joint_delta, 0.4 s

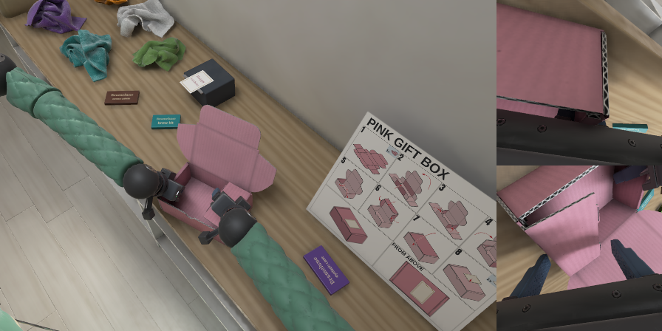R joints 85 56 -109 124 -134 32 -89, 692 -129 102, 46 54 -71, -11 82 56, 89. L joints 73 36 -102 121 -145 84 -79, 668 61 23, 51 7 -86, -14 99 0, 11. Torso joints 797. Base. Camera 310 -502 1037, 45 36 -82, 63 -78 0

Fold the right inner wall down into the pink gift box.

R497499497496495507493476 L495494494495480505510497 B500500500
